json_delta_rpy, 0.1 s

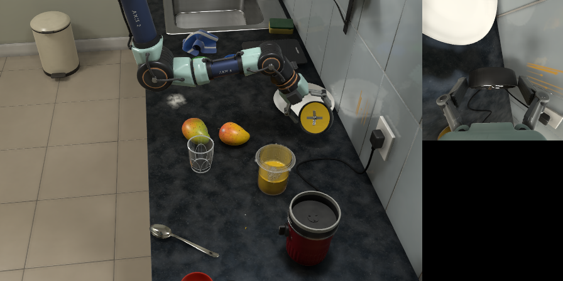R 499 -57 101, 61 -10 -79, 77 -19 61, 95. Camera 70 -1102 1004, 9 73 -68, 99 -12 0

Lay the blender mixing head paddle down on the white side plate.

{"arm": {"position": {"x": 3.4, "y": 16.9, "z": 2.3}, "rotation": {"roll": 6.1, "pitch": -1.7, "yaw": -2.3}, "grip": 0.93}}
